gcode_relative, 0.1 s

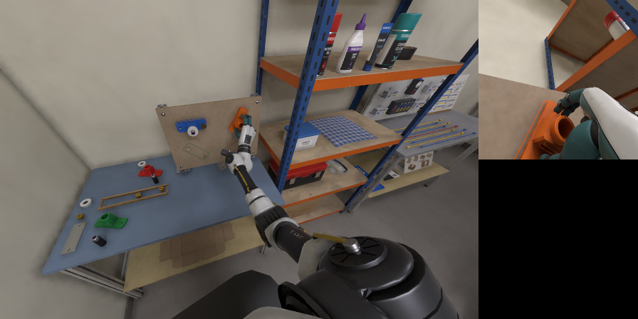R 692 -410 1135, 97 -26 1, -14 -48 87, 63, tips 15 7 124, 24 86 125, 6 86 125, -10 40 65, -22 39 57. Base. Head -30 42. Camera 66 -46 1544, 64 -37 -67, -50 -87 0

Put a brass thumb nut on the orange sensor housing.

G91 G1 X-5.9 Y1.2 Z-0.1 A0.0 B0.0 C0.0 S63.2
